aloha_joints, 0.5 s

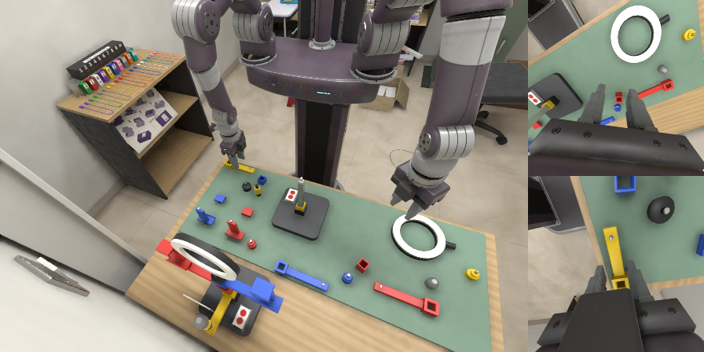R joints 4 31 62 95 -2 -8 -92, 292 -204 56, -1 0 -100, 100 -1 -1, 37. L joints 25 32 20 103 -2 26 -62, 402 353 210, -1 1 -100, 62 78 0, 36. Torso joints 836. Base. Camera 809 228 765, -53 -33 -78, -41 90 -11
[0.439, 0.560, 0.350, 1.789, -0.032, 0.445, -1.079, 0.38, 0.073, 0.539, 1.087, 1.665, -0.033, -0.143, -1.606, 0.40, 0.836, 0.000, 0.000, 0.000]

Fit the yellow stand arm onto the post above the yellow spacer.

[0.465, 0.572, 0.354, 1.784, -0.003, 0.422, -1.102, 0.38, 0.073, 0.536, 1.087, 1.667, -0.028, -0.142, -1.610, 0.40, 0.835, 0.000, 0.000, 0.000]
